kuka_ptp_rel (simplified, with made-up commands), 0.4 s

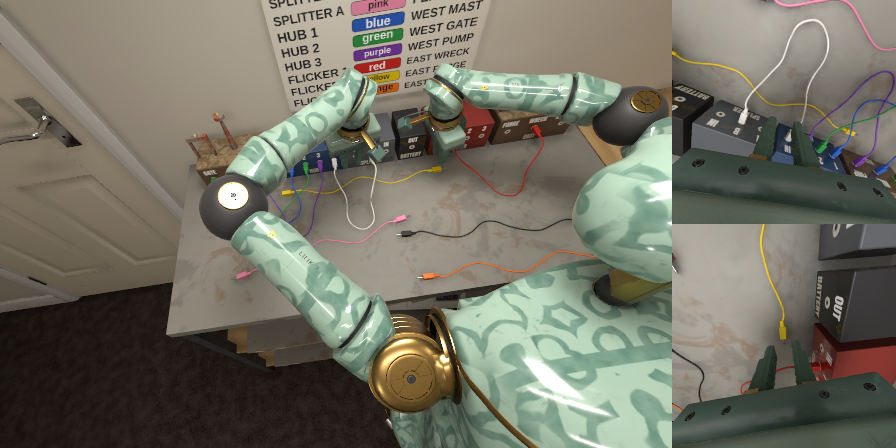R joints 125 -4 -101 63 -115 112 -70, 607 29 69, 8 -13 -99, 99 16 6, 22. L joints 142 44 -115 99 -106 97 -147, 598 250 107, 16 4 -99, -22 98 0, 22. Torso joints 133. Base. Camera 83 296 692, 51 2 -86, -13 -99 -9

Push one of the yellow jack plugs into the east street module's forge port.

R: PTP_REL {A1 -2.48, A2 -1.80, A3 -0.23, A4 -2.39, A5 -1.00, A6 -0.55, A7 8.20}
L: PTP_REL {A1 0.10, A2 0.65, A3 0.10, A4 0.72, A5 -0.57, A6 -0.28, A7 2.07}
